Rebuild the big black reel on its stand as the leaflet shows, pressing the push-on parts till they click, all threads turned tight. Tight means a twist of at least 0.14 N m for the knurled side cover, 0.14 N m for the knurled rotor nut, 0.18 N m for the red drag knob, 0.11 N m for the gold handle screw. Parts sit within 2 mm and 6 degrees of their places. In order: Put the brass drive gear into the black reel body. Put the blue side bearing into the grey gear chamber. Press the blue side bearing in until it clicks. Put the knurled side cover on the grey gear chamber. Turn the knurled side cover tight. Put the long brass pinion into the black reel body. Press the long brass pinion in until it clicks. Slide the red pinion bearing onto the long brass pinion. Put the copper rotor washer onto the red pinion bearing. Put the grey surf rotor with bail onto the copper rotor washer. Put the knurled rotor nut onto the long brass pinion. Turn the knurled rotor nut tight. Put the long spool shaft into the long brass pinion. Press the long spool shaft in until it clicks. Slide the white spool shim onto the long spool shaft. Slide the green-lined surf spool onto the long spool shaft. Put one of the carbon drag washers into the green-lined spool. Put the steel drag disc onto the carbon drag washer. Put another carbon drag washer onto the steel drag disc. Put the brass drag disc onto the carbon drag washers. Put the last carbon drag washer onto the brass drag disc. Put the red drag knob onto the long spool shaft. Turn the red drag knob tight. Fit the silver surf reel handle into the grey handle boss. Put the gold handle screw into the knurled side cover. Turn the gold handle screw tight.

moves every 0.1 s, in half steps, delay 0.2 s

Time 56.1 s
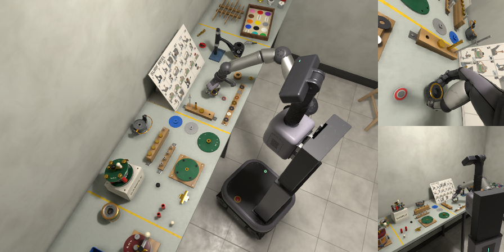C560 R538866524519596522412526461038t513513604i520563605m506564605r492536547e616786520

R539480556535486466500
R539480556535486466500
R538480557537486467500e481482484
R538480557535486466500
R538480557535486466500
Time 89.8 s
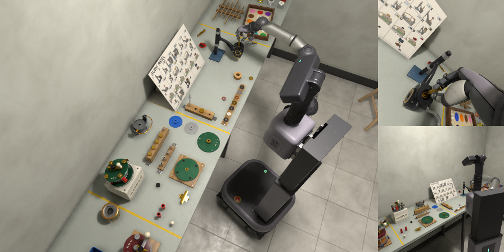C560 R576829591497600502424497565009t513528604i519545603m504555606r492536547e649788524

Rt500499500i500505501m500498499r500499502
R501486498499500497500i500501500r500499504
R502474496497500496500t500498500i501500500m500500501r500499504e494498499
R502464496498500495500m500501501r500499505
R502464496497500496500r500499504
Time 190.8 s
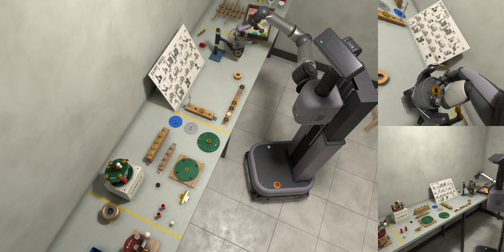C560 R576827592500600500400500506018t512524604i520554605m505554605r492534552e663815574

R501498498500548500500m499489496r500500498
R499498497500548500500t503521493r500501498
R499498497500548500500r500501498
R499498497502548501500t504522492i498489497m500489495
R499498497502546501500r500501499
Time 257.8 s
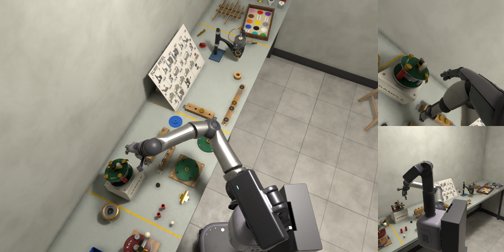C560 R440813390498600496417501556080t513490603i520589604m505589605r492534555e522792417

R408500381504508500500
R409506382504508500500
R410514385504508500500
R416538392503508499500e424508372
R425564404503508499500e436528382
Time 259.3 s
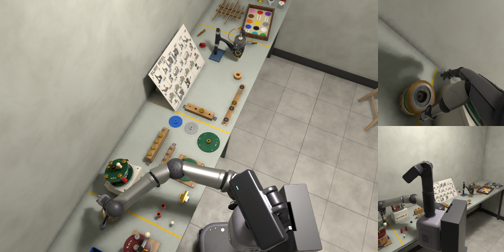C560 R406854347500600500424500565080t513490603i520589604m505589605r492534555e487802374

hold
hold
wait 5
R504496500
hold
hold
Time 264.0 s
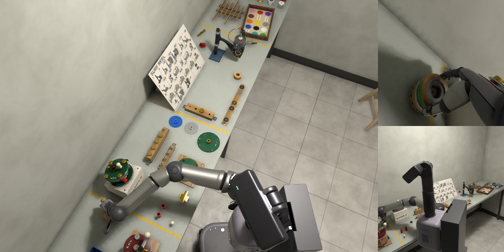C560 R407865346500600500424500565074t513497604i520583605m505584605r492534552e487807373

Rr500500498
hold
R501490498i498486502r500500498
R501474498
R501446498
R503416499t502524500r499501499e503468508
R503390499e504458506
R503372499e505450503
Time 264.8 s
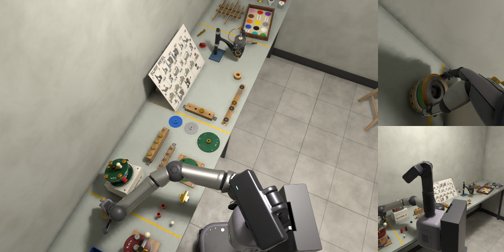C560 R407862346500600500424500565074t512497604i520583605m505584605r492534549e487805374

R501362498e504442493
R503358499t501524501r500501499e505440489
R504358497e506440483
R504358497e506442476
R502362496
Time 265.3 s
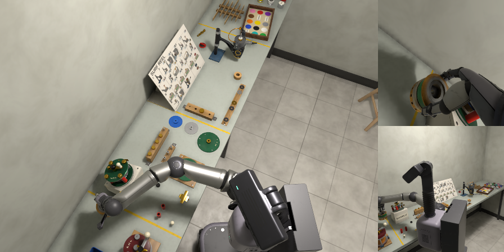C560 R407838346500600500424500565074t513497604i520583605m505584605r491535548e488795374

R502368496
R504386497
R504410497
R503440499
R503466499
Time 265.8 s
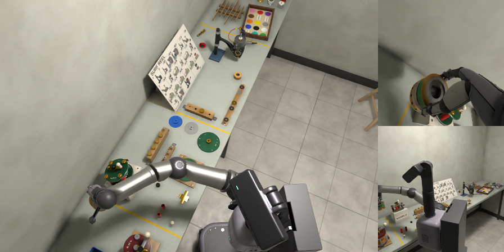C560 R407811346500600500424500565074t513497604i520583605m505584605r491536547e489784368

hold
hold
hold
hold
B499498500
B496494500
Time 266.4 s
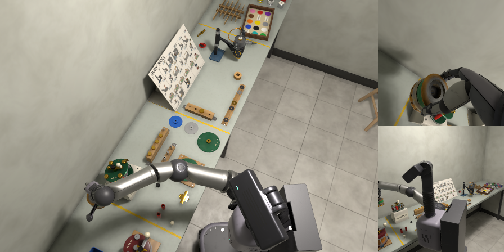C560 R407804346500600500424500565074t513497604i520583605m505584605r491536547e490781365

B494489500
B491485500
B489480500
B486476500
Rt500524500 B483471500
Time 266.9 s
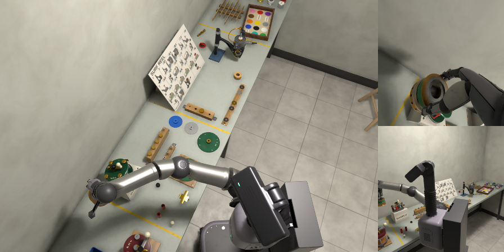C560 R409804349500600500424500565074t513497604i520583605m505584605r491536547e492780369

B481468499
B479464499
B477460499
B474456500
B472453500
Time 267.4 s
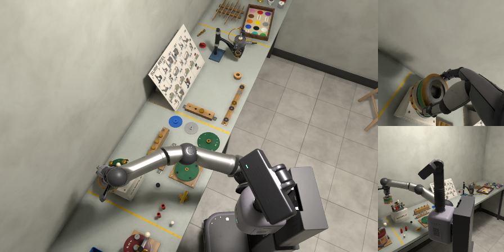C560 R417804365500600500424500565074t513497604i520583605m505584605r491536547e500780384

B470450500
B469446500
R503498499 B467443499
B466441499
B465439499
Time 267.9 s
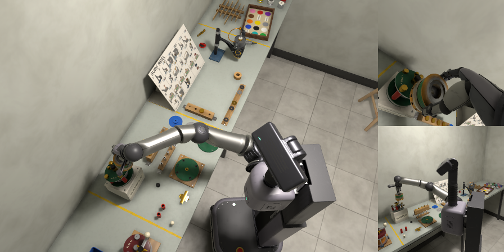C560 R430804390500600500424500565074t512497604i520583605m505584605r491536547e513780409

B464437500
B462436500
B461434500
B460433499
B460432499
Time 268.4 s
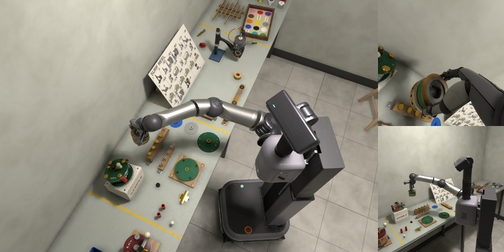C560 R446804423500600500424500565074t512497604i520583605m505584605r491536547e529781442

B460431499
B460431500
B460431500
B460431499
B460432499
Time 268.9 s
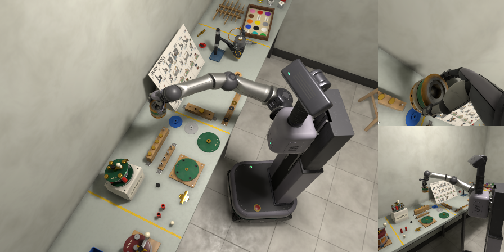C560 R467804463500600500424500565074t512497604i520583605m505584605r491536547e552781485

B461433499
B462435500
B463436500
B463438499
B465439499
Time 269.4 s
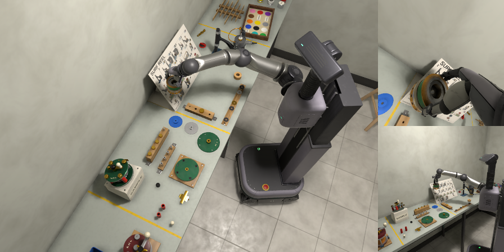C560 R483804496500600500425500566074t512497604i520583605m505584605r491536547e567781514

B466442499
B468445500
B469448500
B472451500
B473454499
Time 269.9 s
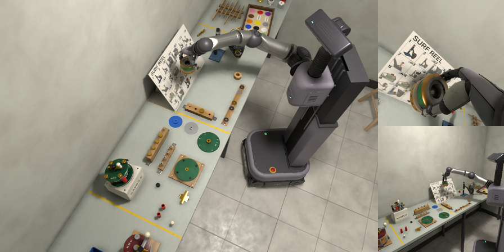C560 R500804528500600500425500566074t512497604i520583605m505584605r491536547e583781545

B475457499
B477461500
B480465500
B482469500
B485473500
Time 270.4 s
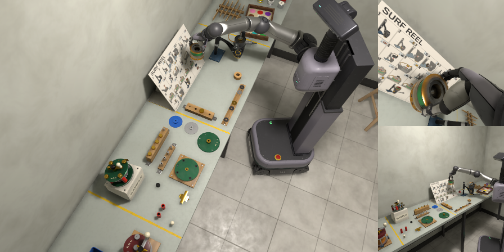C560 R512804552500600500425500566074t512497604i520583605m505584605r491536547e596781569

B487478500
B490482500
B492487500
B495491500
hold
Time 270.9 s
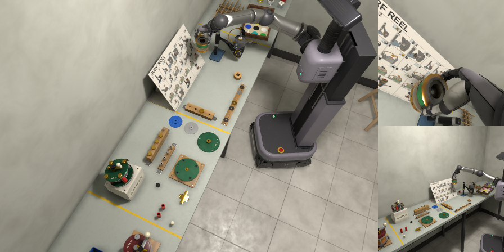C560 R519804565500600500425500566074t512497604i520583605m505584605r491536547e602781583

hold
hold
R516490504500498500500
R538480513500496500500
R568464525500492500500
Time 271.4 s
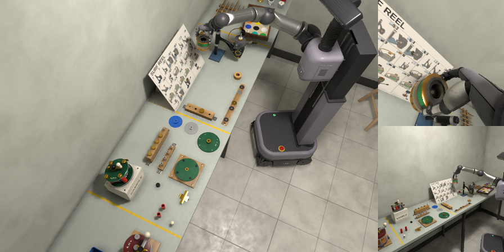C560 R520804567500600500425500566074t512497604i520583605m505584605r491536547e604781585

R594452536500488500500
R612444544500484500500e557480618
R622440546500482500500
R627436546500482500500e579476605
R629436547500482500500e590466593
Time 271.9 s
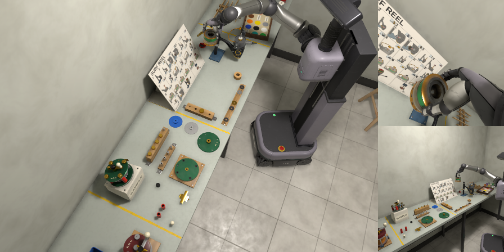C560 R532798572500600500421500561074t512497604i520583605m505584605r491536547e610777601

R630436548501484498500e599462584
R629436547501484498500e604464573
R625440545501484498500t502524501i499487501m501489501e600474564
R616444541501484498500
R595454535501486498500
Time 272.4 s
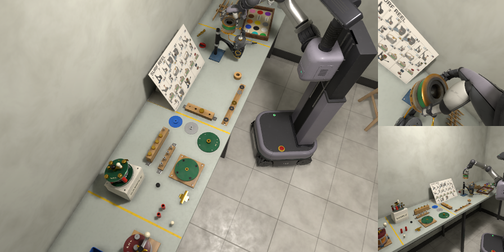C560 R557786582499600500414499551074t512497604i520583605m505584605r491536547e627771621

R569464524501490498500
R540478514
hold
hold
hold
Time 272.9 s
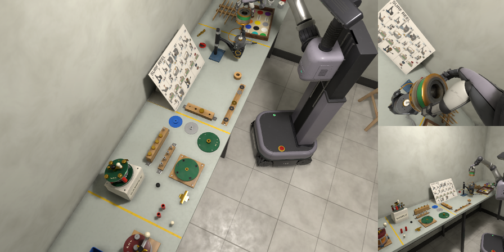C560 R575777589500600500410499544074t513496604i520583605m506584606r491536547e640770629

hold
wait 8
R501514498
R500532500503500499500
R501560503504500497500
R500580504506500496500
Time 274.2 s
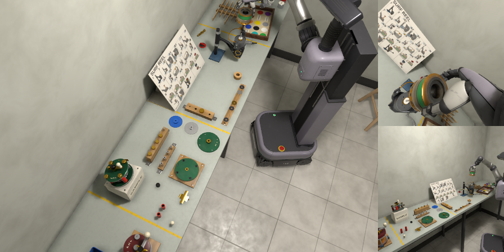C560 R576778590500600501410500544074t513496604i520583605m506584606r491536547e641770629

R502594505506500496500
R502598505509500496500
R503592504e503542521
R502580501
R501564498
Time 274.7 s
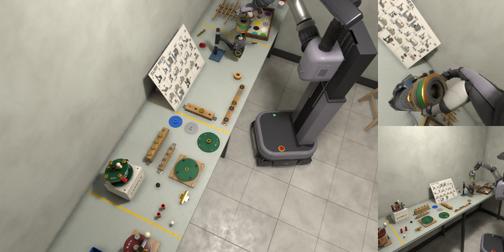C560 R576795591502600505410500544074t513497604i520583605m506584606r491536547e642776634

R502550496
R502536496
R502530496
R501522498
R501516498
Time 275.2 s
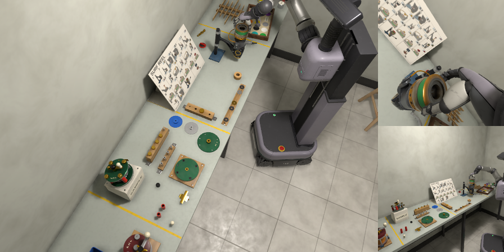C560 R576807591503600506410500544074t514497605i520583605m506584606r491536547e642782636

R501510498
R501508498
hold
hold
hold
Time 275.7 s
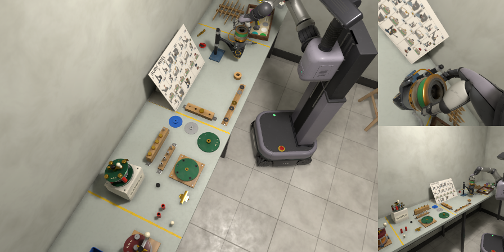C560 R576810592503600506410500544074t514497604i520583605m506584606r491536547e642783637

Rt500523501m499488500
hold
hold
R501508498
R501520498
R501532498
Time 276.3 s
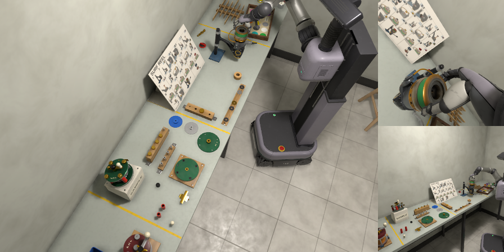C560 R576811592503600506410500544074t513497605i520582605m505584606r491536547e642784637

R501534498
R501530498t499524501m501489500
R501524498t499518501i500491501m500492500
Rt500506501i500497501m500497500
Rt500499500i500501500m499501500
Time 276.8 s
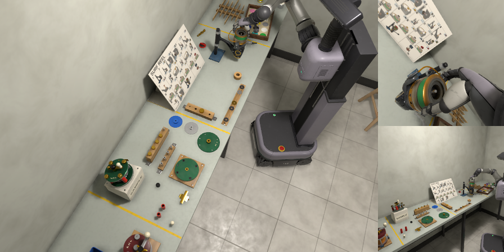C560 R576817592503600506410500544074t513496605i520582605m505583606r491536547e643785638

Rt500498500i499502500m500502500
Rt500497500i499503500m500503500
Rt500497500i500504500
Rt500496499i500505499m500503500r500499504
hold
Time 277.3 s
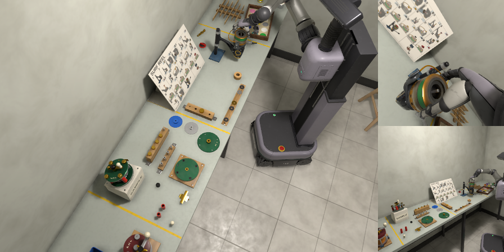C560 R576818592503600506410500544080t513492604i519586605m505586606r491536547e643786638

Ri500501500r500499504
Rm500501500r500499504
Rm500501499r500499504
Rt499500500r500499504
hold
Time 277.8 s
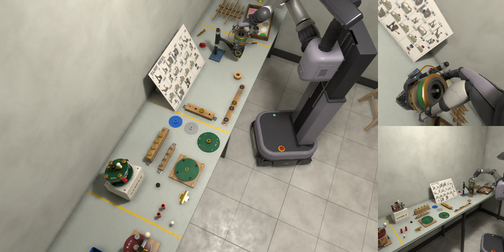C560 R576818592503600506410500544080t513489603i520589604m505589606r491534552e643786638

Ri500499500
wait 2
R501488498
R501476498
R501468498
R501468498
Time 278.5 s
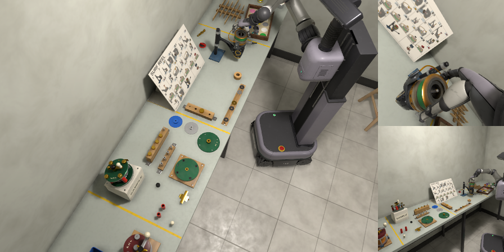C560 R576817592503600506410500544080t512489603i520589604m505589605r491534556e643786638

R499476497
hold
hold
hold
R501498498
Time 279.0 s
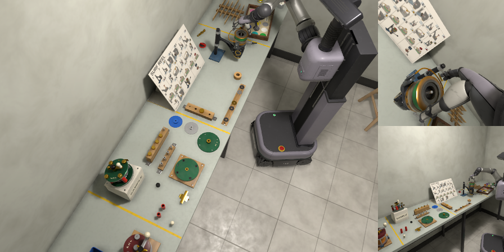C560 R576813592503600506410500544080t512489603i520589604m505589605r491534556e643784637

hold
Rm500499500
Ri498501500m499487500
Ri496501500m499461488
Ri494500500m500453471
Ri495499500m501463461
Rm501483469
hold
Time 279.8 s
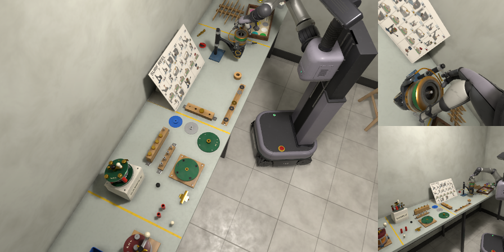C560 R576813592503600506410500544069t512489603i516590604m504553594r491534556e643784637

Rm500499494
hold
R501496489t500508501i500492501
R503494477t501511498i500489497
R505488451499500502500t500511495i500488494
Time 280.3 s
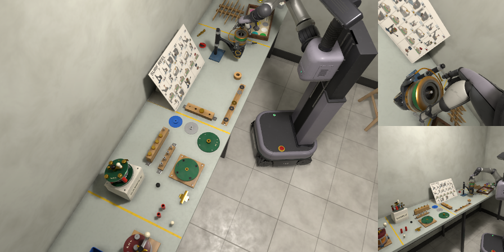C560 R576813592503600506410500544060t512489603i513589604m505537563r491534556e643784637

R506480422t500512488i500488486e461464467
R509484395496500503500t500511488i500489489
R511496378t500509494i500494496
R512520376495502502500t500504498i500498500m500500499r500500499
R511550386t500501498i500497499m501500500r501500500
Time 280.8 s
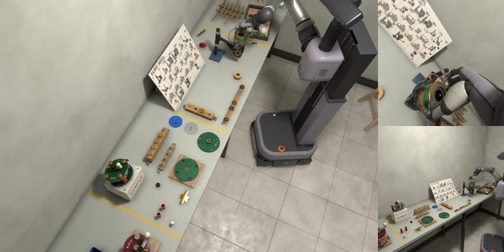C560 R577810576502600505410499544029t513510592i513567592m505537563r491534556e635776630

R510580402t500502498i500499498m501500500e438488441
R508602419497502501500i500498499m500500501e438504446
R507614429t500502499i500498499m499500500e438518450
R508620437497500501500t500506499i501493498m500500498r499500498e439524449
R508622441497500501500t500501500i500499500m500500499r499500500e438532446
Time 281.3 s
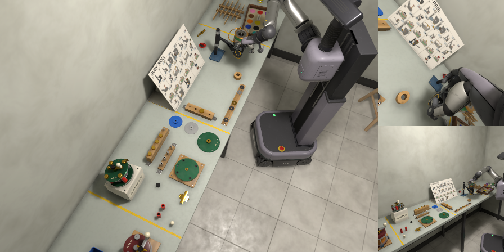C560 R579823558501600503411500545025t513513591i513565592m506537563r492534555e625772619

R507624443i499502501m500500501e438534441
R507624445497500501500i499504501m500500501r500500501e439544440
R506624445497500501500i500502500e440550433
R507620447e445556432
R506614449497500501500e451558433
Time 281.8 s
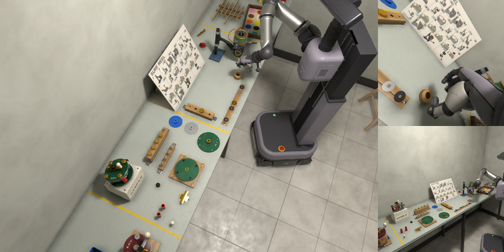C560 R580850546501600502411500545024t513514590i513565591m505537562r491534555e610780605

R506598458
R504576471
R504550484499500502500
hold
R501510498
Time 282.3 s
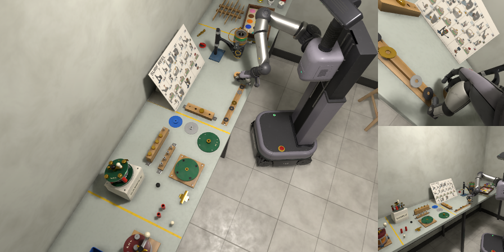C560 R581868538501600501411500545024t513514591i514565591m505537562r491534555e603789595

hold
hold
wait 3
R501508498
R501520498
R501530498
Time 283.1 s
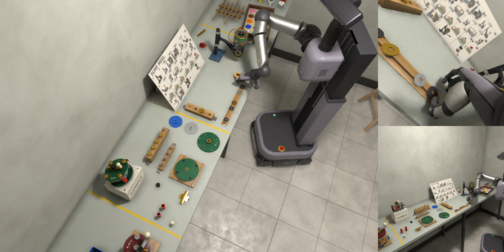C560 R581871538500600500411500545024t513514591i514565591m505537562r491534555e602791593

R501530498
R503522499
hold
hold
hold
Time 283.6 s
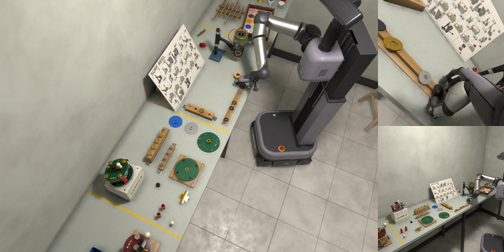C560 R581876538500600500411500545024t513514591i514565591m505537562r491534555e601793592

Rt501504500i500496500
R501498498t501505500i500495500
hold
Ri500495500
Ri500495500
Rt500502500
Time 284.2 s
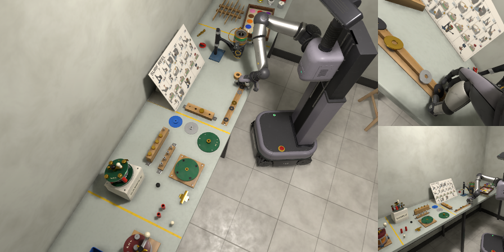C560 R581876538500600500411500545018t514518591i514561591m505537562r491534555e601794592

Rt500503500i500495500
Rt500500499i500499500
Rt500502499i500497499m500500498r500500499
Rt501505498i501495497m500500497r500500497
hold
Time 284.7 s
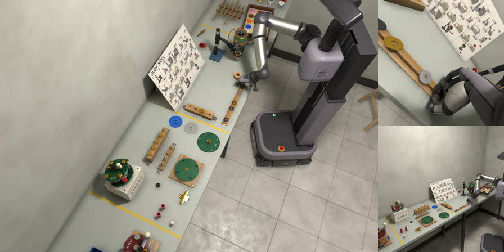C560 R581876538500600500411500545015t514519591i514557592m505537562r491534555e601794592

Rt500506498i501493497m500500497
Ri501493498m500500497r500500498
Rr500500498
Rm500500497r500500498
hold
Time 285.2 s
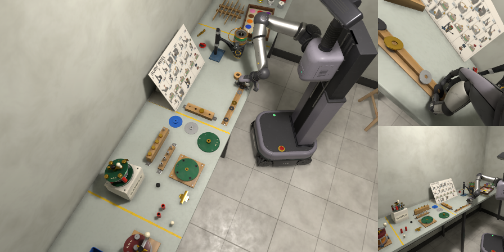C560 R581876538500600500411500545014t514520591i514557592m505537558r491534552e601794592

Rm500500498r500501498
Rm500500498
hold
R500502500m500501498r500501498
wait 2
R500486500
R501466503498502499500e507486517
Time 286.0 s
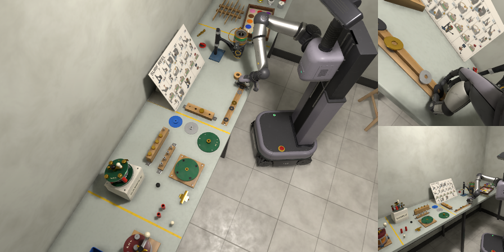C560 R581876538500600500411500545015t514520591i514557592m505537553r491535548e601794592

R500434513498506499500e516468531
R499410529500512500500e525454544
R496390543500516500500e535442554
R496380552500520500500e543440560
R497374555500522500500e550442561
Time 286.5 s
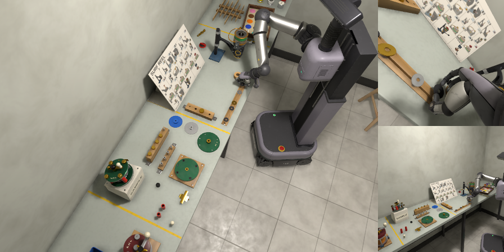C560 R581868540500600500412500548015t514520591i514557592m505538553r491536547e603790596

R498372557500524500500e553446558
R497372559502524501500e553452554
R497372559502524501500e553456550
R495374563503526499500e559450543
R495378567501528498500e565444535
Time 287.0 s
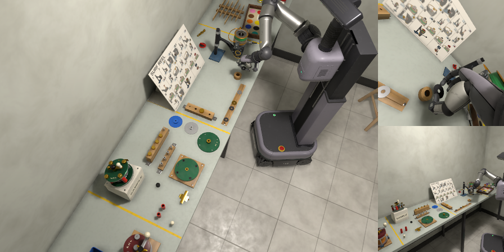C560 R580843551500600499420500561015t514520591i514557592m505538553r491536547e613778608

R494386578501532498500e574438531
R493398589500536500500e578440528
R492422604500542500500e571458532
R490448612500546500500e563472530
R491472614500546500500
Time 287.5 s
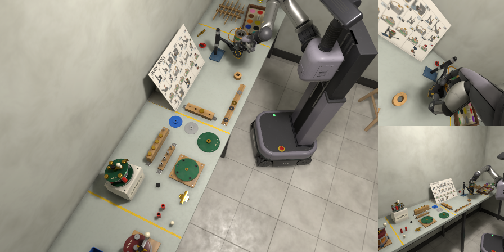C560 R578820566500600500434500575015t514520591i514557592m505538553r491536547e626767616

R490486607502544501500
R492494586502536501500
R495498563502526501500
R498500535
hold
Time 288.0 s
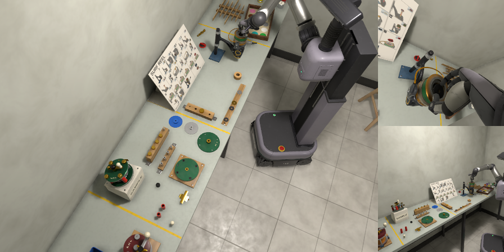C560 R576813588500600499460501592015t514520591i514557592m505538553r491536547e636765623

hold
hold
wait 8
R499496497
hold
hold
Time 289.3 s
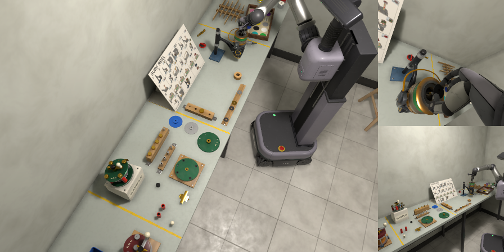C560 R576813592500600500465500594015t514520591i514557592m505538553r491536547e637766624

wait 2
R501510498
R501520498
R501528498501502498500
R501526498
R502522496
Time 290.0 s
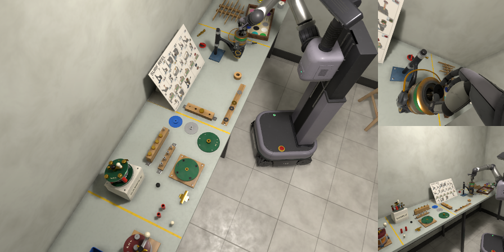C560 R576814592500600500465500594015t514520591i514557592m505538553r491536547e637766624

R502516496
R501510498
Rt500504499i501494498r500501500
Rt500501499i500498499r500501500
R501500498t500499500i500501500r500499500
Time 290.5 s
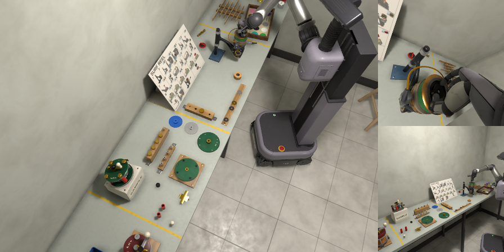C560 R576819592500600500466500594015t514520591i514557592m505538553r491536547e636767624

Rt500498500i500503500r500499500
Rt500496500i500504500
hold
Ri499503500
hold
